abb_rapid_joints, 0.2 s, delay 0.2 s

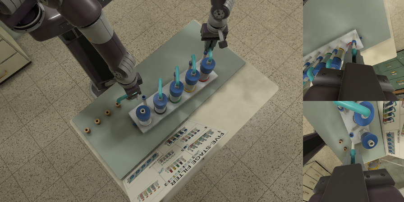R joints -18 38 35 89 -4 17 -53, 427 -75 1081, 3 -1 -100, 97 -26 3, 13. L joints 18 52 26 79 5 22 115, 478 316 1051, 4 -2 -100, 68 74 1, 13. Torso joints 990. Base. Camera 716 -197 1854, -27 19 -95, 67 74 -4
T_ROB_R: MoveAbsJ [-18.0,38.1,34.6,89.4,-4.4,16.6,-52.9], vmax, fine, tool0;
T_ROB_R: g_MoveTo 13.3;
T_ROB_L: MoveAbsJ [17.8,52.2,25.5,78.9,5.1,21.7,114.9], vmax, fine, tool0;
T_ROB_L: g_MoveTo 13.3;
Set_torso [989.5];
Set_base [0.0,0.0,0.0];

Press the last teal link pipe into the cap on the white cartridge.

T_ROB_R: MoveAbsJ [-21.4,40.4,31.0,86.9,-6.3,19.9,-92.1], vmax, fine, tool0;
T_ROB_R: g_MoveTo 0.3;
T_ROB_L: MoveAbsJ [17.8,52.0,25.4,79.0,4.4,21.9,115.6], vmax, fine, tool0;
T_ROB_L: g_MoveTo 0.0;
